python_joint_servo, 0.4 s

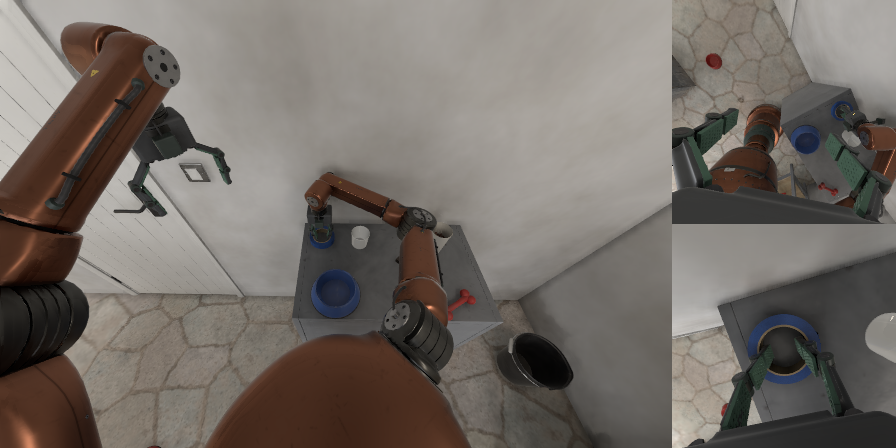R joints 40 68 -28 88 -110 95 -116, 557 -435 28, 6 -6 -100, -71 -70 0, 55. L joints 124 18 -62 50 110 -115 67, 576 -92 469, 0 0 -100, 0 -100 0, 138. Torso joints 428. Camera 72 -55 825, 47 -45 -76, -69 -72 0
right.servo_j([0.692, 1.183, -0.495, 1.529, -1.921, 1.659, -2.017])
right.gripper.move(0.055)
left.servo_j([2.172, 0.322, -1.081, 0.874, 1.915, -2.012, 1.166])
left.gripper.move(0.138)
torso.move(0.428)

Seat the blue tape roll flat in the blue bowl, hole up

right.servo_j([0.696, 1.186, -0.493, 1.533, -1.917, 1.666, -2.014])
left.servo_j([2.172, 0.323, -1.081, 0.875, 1.916, -2.012, 1.167])
